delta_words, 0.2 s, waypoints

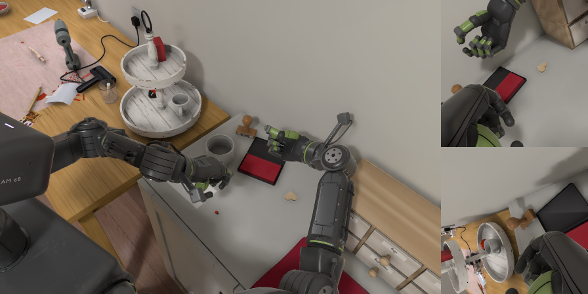R 114 645 612, -90 -12 42, 17 79 59, 10, tips 17 29 106, 18 65 108, 6 43 74, -10 40 66, -21 39 60. L -11 724 461, 12 99 -3, -77 7 -63, 10, tips 17 -29 106, 18 -65 108, 6 -43 74, -10 -41 66, -22 -39 60. Camera 1667, 0 76 65, 100 0 0

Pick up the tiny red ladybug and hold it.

R left 4 down 7 away 4 tipnear 1 ccw 2 tipleft 1 close 1t500500500i500500500m500500499r500500500l501500500 L right 4 down 12 near 4 tipleft 1t500500500i499500500m500500500r500500500l500500500
